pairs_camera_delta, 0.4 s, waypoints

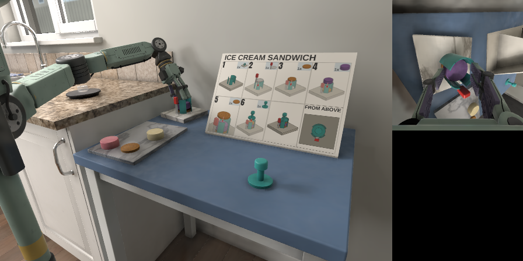R -65 -140 1053, 43 90 -3, 59 -30 -75, 57. Base. Camera 338, -5 -93 -37

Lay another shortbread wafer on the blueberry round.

position x=-1 y=-10 z=-4 rotation rx=+0.9 ry=-0.5 rz=+1.2 grip=+11 | base forward=+0 left=+0 turn_left=+0.0
